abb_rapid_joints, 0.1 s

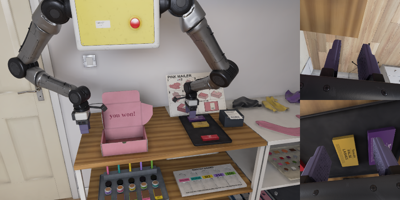R joints 2 38 -32 82 36 -66 -74, 352 -366 87, 0 0 -100, 99 10 0, 71. L joints 28 47 -125 127 1 -74 29, 39 207 177, 1 0 -100, -99 -10 -1, 30. Torso joints 740. Base. Camera -875 -98 677, 93 -1 -37, -2 -100 -3
T_ROB_R: MoveAbsJ [2.1,38.3,-32.4,82.3,36.3,-66.2,-74.5], vmax, fine, tool0;
T_ROB_R: g_MoveTo 71.2;
T_ROB_L: MoveAbsJ [28.4,46.8,-124.8,127.4,1.1,-74.5,28.7], vmax, fine, tool0;
T_ROB_L: g_MoveTo 30.3;
Set_torso [740.0];
Set_base [0.0,0.0,0.0];

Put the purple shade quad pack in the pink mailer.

T_ROB_R: MoveAbsJ [8.6,36.4,-31.3,71.3,39.6,-65.0,-82.7], vmax, fine, tool0;
T_ROB_L: MoveAbsJ [28.4,46.7,-124.8,127.3,1.3,-74.4,28.7], vmax, fine, tool0;
Set_base [0.0,-0.2,0.0];
